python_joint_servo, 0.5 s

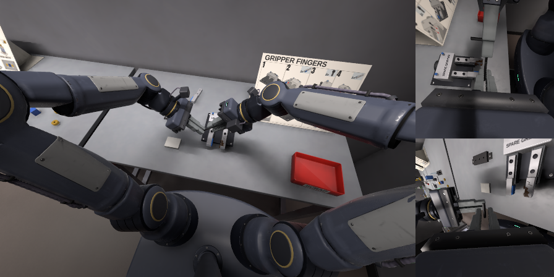R joints -8 19 25 113 22 39 13, 353 70 203, -2 70 -71, 2 -71 -70, 15. L joints 12 6 9 120 29 57 -109, 352 115 171, 2 -70 -71, -100 -2 0, 4. Torso joints 525. Base. Head 13 58. Camera 39 16 644, 51 12 -85, 23 -97 0
right.servo_j([-0.143, 0.336, 0.432, 1.979, 0.387, 0.681, 0.235])
right.gripper.move(0.015)
left.servo_j([0.213, 0.108, 0.151, 2.102, 0.501, 0.999, -1.904])
left.gripper.move(0.004)
torso.move(0.525)
base.move(0.000, 0.000, 0.000)
head.move(0.229, 1.019)

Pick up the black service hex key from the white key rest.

right.servo_j([-0.168, 0.379, 0.434, 1.992, 0.381, 0.612, 0.238])
right.gripper.move(0.000)
left.servo_j([0.213, 0.107, 0.150, 2.103, 0.502, 1.000, -1.906])
left.gripper.move(0.000)
